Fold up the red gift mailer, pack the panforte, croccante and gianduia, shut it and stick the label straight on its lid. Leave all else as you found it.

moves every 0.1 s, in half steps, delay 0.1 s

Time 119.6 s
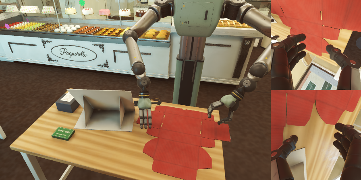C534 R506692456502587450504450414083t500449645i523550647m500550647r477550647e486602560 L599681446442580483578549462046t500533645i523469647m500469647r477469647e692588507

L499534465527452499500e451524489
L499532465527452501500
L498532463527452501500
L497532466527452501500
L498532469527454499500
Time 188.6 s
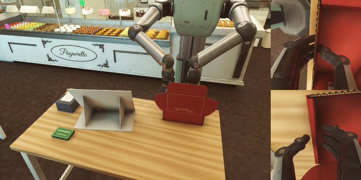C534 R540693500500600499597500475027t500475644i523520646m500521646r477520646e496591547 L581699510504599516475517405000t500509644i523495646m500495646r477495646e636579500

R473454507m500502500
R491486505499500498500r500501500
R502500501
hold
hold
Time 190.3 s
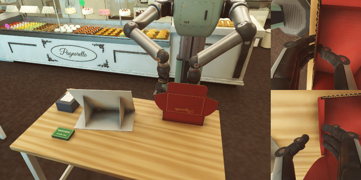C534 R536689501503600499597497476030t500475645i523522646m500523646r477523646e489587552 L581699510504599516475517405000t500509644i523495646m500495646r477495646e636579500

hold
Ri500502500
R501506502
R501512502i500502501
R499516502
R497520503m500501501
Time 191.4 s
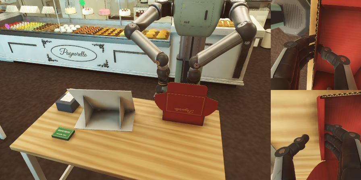C534 R536693501504600500597496475033t500475645i523526647m500526648r477526648e490590552 L581699510504599516475517405000t500509644i523495646m500495646r477495646e636579500

R497496505m500496499r500496499
R497470503i500495499m500495499e495476497
R496446501i500495499r500495499
R496458501m500495499
R501484502i500499500m500499500r500499500
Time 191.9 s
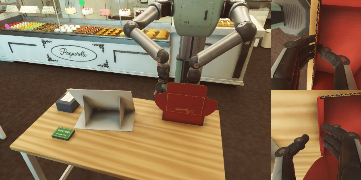C534 R536686501504600499597496475029t500475645i523522647m500522647r477522647e488585552 L581699510504599516475517405000t500509644i523495646m500495646r477495646e636579500

Ri500501500m500501500r500501500
hold
hold
hold
R497508503
R495516505498500501500
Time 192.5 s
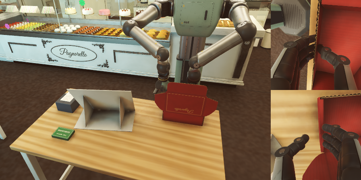C534 R536685501504600500597496475030t500475645i523523647m500523647r477523647e488585551 L581699510504599516475517405000t500509644i523495646m500495646r477495646e636579500

R497518505 Lt500478489i500517490m500516492
R501514502
hold
R501506502
Rr500501500
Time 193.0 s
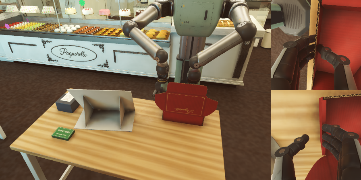C534 R535688502504600499597496475029t500475645i523522646m500522646r477522646e488587552 L581699510504599516475517405000t500510644i523495646m500495646r477495646e636579500

Ri500502500m500501500
Ri500502501m500502501
R501512502r500502501
R501518502
R501526502
R499530502i500503502
R497530503m500503502
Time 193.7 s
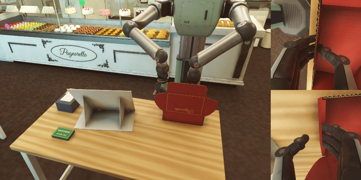C534 R536689502505600498597495475028t500475645i523521645m500521645r477521646e488587553 L581699510504599516475516405000t500510644i523495646m500495646r477495646e636579500

Ri500505503m500504502r500504502
Rm500505502r500505502
Ri500506503m500506503
R495522504t500498500i500509504m500508503r500508503 Lt500483492i500513494m500512495r500513494
R499486502t500495500i500514503m500513503r500513502 L502506501t500494498i500504498m500504498r500505498
R502450501t500491500i500518503m500518502r500518502 L502506501502500499500t500501500i500499500m500499500r500499500
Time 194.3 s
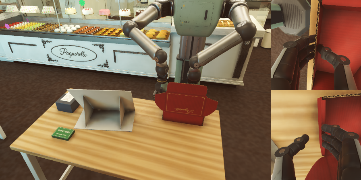C534 R535689502506600498597494475029t500475645i523522646m500522646r477522646e487587553 L581699510504599516475516405000t500510644i523495646m500495646r477495646e635579500

R506450498t500489500i500514500m500513500r500513500 L505504503
R505476503t500489500i500507499m500507499r500507499 Lt500501500
Ri500502498m500502499r500502499 L503498503t500501500i500500499m500500499r500500499
Ri500499499 L501492504t500503500i500498500m500497500r500497500
L501466504496500501500t500508500i500491500m500490500r500491500
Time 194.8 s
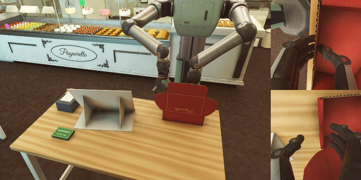C534 R536681502504600499597496475058t500463645i523539647m500538647r477538647e487584552 L581700510504598517475517405001t500512644i523493646m500493646r477493646e636579500

L502438501492500502500t500513500i500487500m500487500r500487500
L503424503492500502500t500513500i500486500m500487500r500486500
L505428503492500502500t500513501i500487501m500487501r500487501
L503458503t500512501i500488501m500488501r500488501
Lt500512500i500488500m500488500r500488500
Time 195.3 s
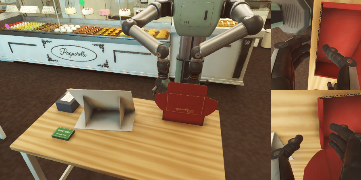C534 R536681502503600499597496475060t500461645i523538647m500538647r477538647e487583552 L581684510502599511474511404029t500526644i523478646m500478646r477478647e641569498

Lt500512500i500488500m500488500r500488500
Lt500509500i500491500m500491500r500491500
Lt500505500i500494500
L503498503t500501500
hold
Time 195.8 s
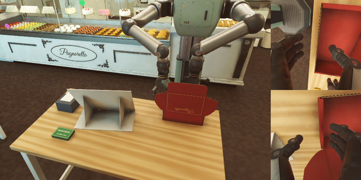C534 R536682502503600499597496475060t500461645i523538647m500538647r477538647e487583552 L581683510502599511474511404059t500540645i523463647m500463647r477463647e641568498

R502496501 L502498501498500501500
hold
hold
hold
R478458510500478500500t500496500i500503500m500503500r500503500e482460509 L548500509498496501500
